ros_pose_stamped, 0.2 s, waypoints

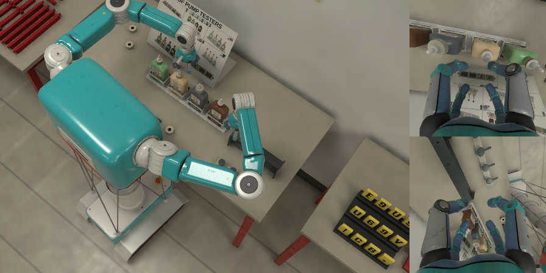R 356 -357 281, 1 1 -100, -49 87 0, 50, tips 0 -32 123, 32 0 123, 0 32 123, -32 0 123. L 459 19 217, 0 0 -100, -87 50 0, 51, tips 0 32 124, 31 0 123, 0 -32 123, -32 0 123. Base. Camera -311 -728 1796, 33 26 -91, 69 -72 4
right_pose: {position: {x: 0.3563, y: -0.3570, z: 0.2809}, orientation: {x: -0.253, y: 0.968, z: 0.002, w: 0.005}}
right_gripper: {position: 0.0503}
right_thumb: {thumb_x: 0.0000, thumb_y: -0.0318, thumb_z: 0.1232}
right_index: {index_x: 0.0318, index_y: 0.0000, index_z: 0.1232}
right_middle: {middle_x: 0.0000, middle_y: 0.0319, middle_z: 0.1231}
right_ring: {ring_x: -0.0319, ring_y: 0.0000, ring_z: 0.1230}
left_pose: {position: {x: 0.4595, y: 0.0192, z: 0.2174}, orientation: {x: -0.502, y: 0.865, z: 0.001, w: 0.002}}
left_gripper: {position: 0.0508}
left_thumb: {thumb_x: 0.0000, thumb_y: 0.0323, thumb_z: 0.1237}
left_index: {index_x: 0.0314, index_y: 0.0000, index_z: 0.1231}
left_middle: {middle_x: 0.0000, middle_y: -0.0319, middle_z: 0.1229}
left_ring: {ring_x: -0.0318, ring_y: 0.0000, ring_z: 0.1233}
base: {forward: 0.0000, left: 0.0000, turn_left: 0.000}

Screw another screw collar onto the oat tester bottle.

right_pose: {position: {x: 0.3560, y: -0.3574, z: 0.2811}, orientation: {x: -0.252, y: 0.968, z: 0.002, w: 0.006}}
right_gripper: {position: 0.0504}
right_thumb: {thumb_x: 0.0000, thumb_y: -0.0319, thumb_z: 0.1230}
right_index: {index_x: 0.0319, index_y: 0.0000, index_z: 0.1231}
right_middle: {middle_x: 0.0000, middle_y: 0.0323, middle_z: 0.1232}
right_ring: {ring_x: -0.0328, ring_y: 0.0000, ring_z: 0.1229}
left_pose: {position: {x: 0.4676, y: 0.0834, z: 0.2168}, orientation: {x: -0.658, y: 0.753, z: 0.001, w: 0.002}}
left_gripper: {position: 0.0510}
left_thumb: {thumb_x: 0.0000, thumb_y: 0.0322, thumb_z: 0.1237}
left_index: {index_x: 0.0315, index_y: 0.0000, index_z: 0.1230}
left_middle: {middle_x: 0.0000, middle_y: -0.0320, middle_z: 0.1229}
left_ring: {ring_x: -0.0323, ring_y: 0.0000, ring_z: 0.1233}
